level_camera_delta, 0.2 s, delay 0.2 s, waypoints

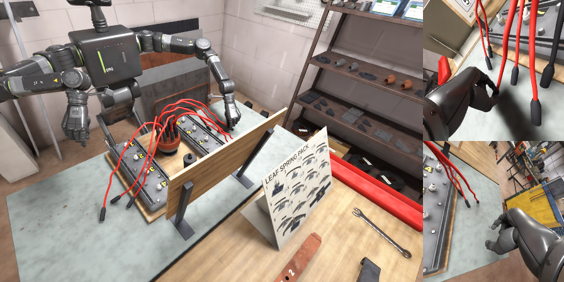R -461 551 568, -17 99 -3, 20 0 -98, 17, tips 15 24 125, 15 70 126, 6 43 74, -10 40 66, -22 39 60. L 137 730 902, 4 100 2, -33 0 94, 2, tips 15 -35 123, 17 -60 124, 6 -44 66, -10 -40 58, -21 -40 53. Base. Camera 764, 3 68 73, 100 -5 0

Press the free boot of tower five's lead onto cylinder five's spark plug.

R500500500500500500499t500500500i500500500m500500500r500500500l500500499 L508478503500500500498t505469485i504529485m500500497r500499498l500499498 B500500500
